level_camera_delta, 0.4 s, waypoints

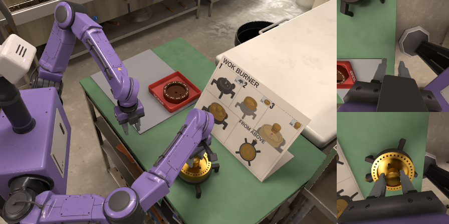R 96 947 590, 0 100 0, -77 0 -64, 39. L -133 910 699, 0 100 0, -90 0 -44, 34. Base. Camera 1056, 0 76 65, 100 0 0

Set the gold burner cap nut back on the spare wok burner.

R500501501500625501461 L501500500 B500500500
